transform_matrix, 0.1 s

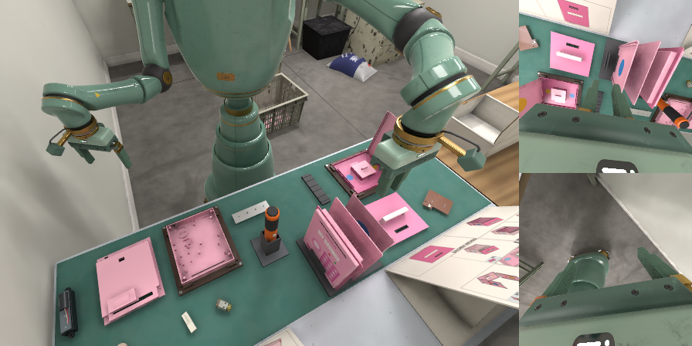R 463 -293 90, 0 0 -100, 0 -100 0, 110. L 541 440 233, 10 7 -99, 57 -82 0, 24. Camera 859 218 637, -61 -9 -79, -15 99 1
right matrix: 1.000 0.000 0.000 0.463 0.000 -1.000 -0.001 -0.293 0.000 0.001 -1.000 0.090; gripper: 0.110
left matrix: 0.817 0.569 0.098 0.541 0.565 -0.822 0.070 0.440 0.120 -0.002 -0.993 0.233; gripper: 0.024

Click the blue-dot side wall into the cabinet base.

right matrix: 1.000 -0.001 -0.001 0.463 -0.001 -1.000 0.000 -0.293 -0.001 0.000 -1.000 0.090
left matrix: 0.816 0.568 0.108 0.579 0.563 -0.823 0.077 0.424 0.133 -0.002 -0.991 0.219
